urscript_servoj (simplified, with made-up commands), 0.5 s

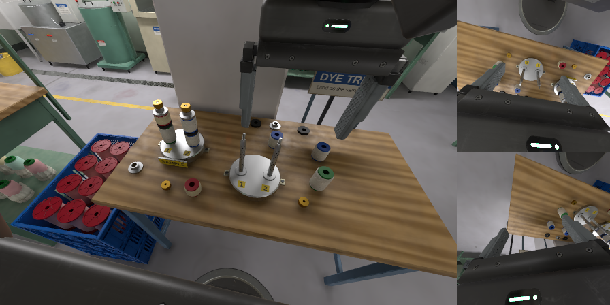R joints 2 135 6 92 -80 53 73, 382 -546 412, 19 16 -97, -50 86 4, 110. L joints 156 0 -98 101 -59 62 -155, 315 -34 418, 0 0 -100, 0 100 0, 110. Torso joints 665. Base. Head 11 49. Camera 127 14 558, 65 12 -75, 19 -98 0
right: servoj([0.0424, 2.3531, 0.1098, 1.5981, -1.3976, 0.9220, 1.2817])
right: rq_move(0)
left: servoj([2.7142, -0.0083, -1.7121, 1.7694, -1.0315, 1.0743, -2.6984])
left: rq_move(0)
set_torso([0.665])
set_base([0.000, 0.000, 0.0000])
set_head([0.1877, 0.8509])

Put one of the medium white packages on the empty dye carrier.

right: servoj([0.3812, 2.1619, -0.1007, 1.6780, -1.3314, 0.9235, 0.7102])
set_base([0.000, 0.000, 0.0006])
